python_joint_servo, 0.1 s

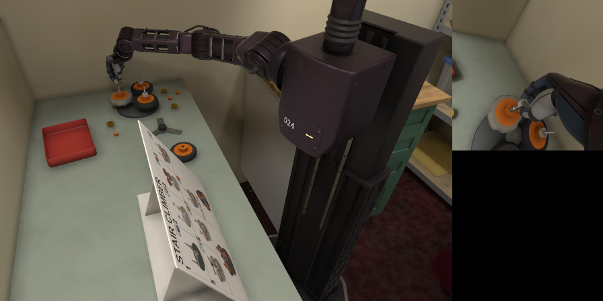R joints -24 73 35 55 49 -60 41, 267 -756 132, 1 0 -100, 22 -98 0, 12, tips 13 27 104, 20 51 105, 5 52 105, -8 34 49, -18 33 44. Torso joints 708. Base. Camera 629 371 746, -47 -60 -65, -80 61 2
arm.servo_j([-0.416, 1.279, 0.617, 0.959, 0.851, -1.039, 0.707])
arm.gripper.move(0.012)
arm.move_thumb(0.013, 0.027, 0.104)
arm.move_index(0.020, 0.051, 0.105)
arm.move_middle(0.005, 0.052, 0.105)
arm.move_ring(-0.008, 0.034, 0.049)
arm.move_little(-0.018, 0.033, 0.044)
torso.move(0.708)
base.move(0.000, 0.000, 0.000)

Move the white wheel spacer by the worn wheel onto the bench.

arm.servo_j([-0.421, 1.281, 0.630, 0.963, 0.849, -1.048, 0.704])
arm.gripper.move(0.000)
arm.move_thumb(0.014, 0.039, 0.100)
arm.move_index(0.019, 0.046, 0.103)
arm.move_middle(0.005, 0.045, 0.102)
arm.move_ring(-0.008, 0.035, 0.047)
arm.move_little(-0.018, 0.034, 0.043)
